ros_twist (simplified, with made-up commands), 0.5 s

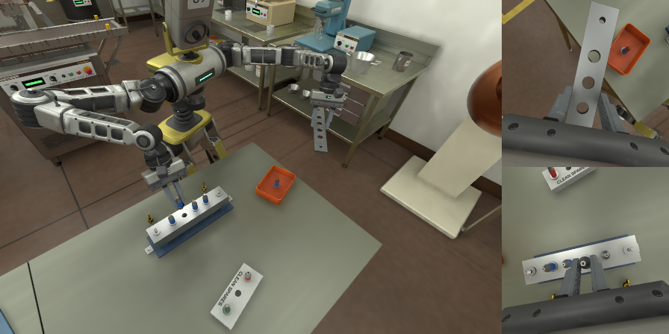R 326 -421 148, 41 -14 -90, -32 -95 0, 17. L 575 91 224, 12 -29 -95, -93 -37 0, 43. Base. Camera 708 -668 741, -33 60 -73, 85 52 4

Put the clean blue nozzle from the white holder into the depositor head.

right_twist: {linear: {x: 0.030, y: 0.024, z: 0.000}, angular: {x: 0.00, y: -0.01, z: 0.07}}
right_gripper: {position: 0.009}
left_twist: {linear: {x: 0.001, y: -0.012, z: 0.000}, angular: {x: 0.00, y: 0.00, z: -0.02}}
left_gripper: {position: 0.034}
cmd_vel: {linear: {x: 0.000, y: 0.000}, angular: {z: -0.092}}
